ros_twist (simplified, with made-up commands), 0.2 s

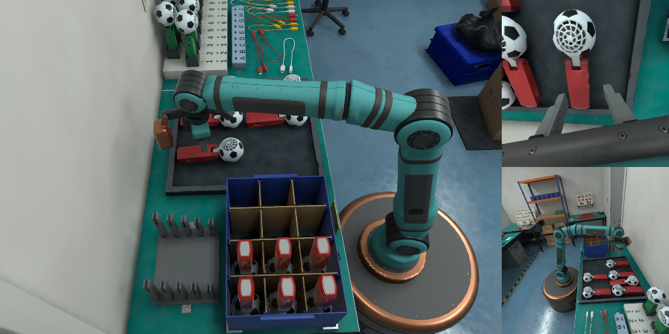R 771 -125 144, 2 -10 -99, -26 96 -10, 54. Base. Camera 596 547 1014, 2 -55 -83, -100 -4 0

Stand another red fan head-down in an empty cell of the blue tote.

twist: {linear: {x: 0.072, y: -0.072, z: -0.054}, angular: {x: 0.30, y: 0.01, z: -0.58}}
gripper: {position: 0.054}
cmd_vel: {linear: {x: 0.000, y: 0.000}, angular: {z: 0.00}}
